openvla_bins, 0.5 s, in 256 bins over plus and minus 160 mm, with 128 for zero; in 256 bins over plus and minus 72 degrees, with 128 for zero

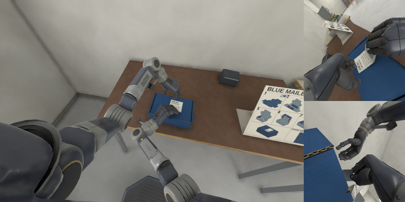R 123 53 698, 87 -6 49, 10 -95 -29, 0, tips 16 40 124, 23 49 125, 4 47 125, -13 47 122, -28 49 109. L 111 -30 756, 3 53 85, -96 -22 18, 35, tips 15 -22 124, 21 -72 125, 4 -72 125, -13 -73 121, -27 -75 109. Base. Camera 1480, 0 -62 -79

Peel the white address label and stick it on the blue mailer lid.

128 131 130 128 128 128 0 129 129 127 128 127 127 128 128 128 128 128 128 128 128 128 159 149 141 128 128 129 95 128 128 128 128 128 128 128 128 128 128 128 128 128 128 128 128 128 128
